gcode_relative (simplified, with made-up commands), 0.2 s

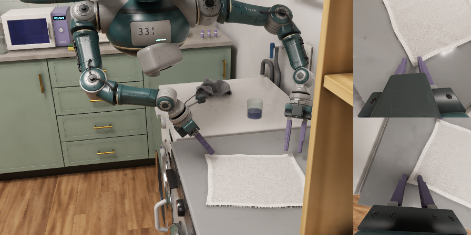R 237 154 35, -9 57 -82, 99 15 0, 30. L 296 415 36, 43 -26 -87, -52 -85 0, 30. Camera 1396 -93 661, -91 12 -40, 14 99 -4

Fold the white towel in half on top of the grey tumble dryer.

T1 G91 G1 X0.4 Y2.1 Z-10.2
T2 G91 G1 X3.7 Y-1.1 Z-10.9
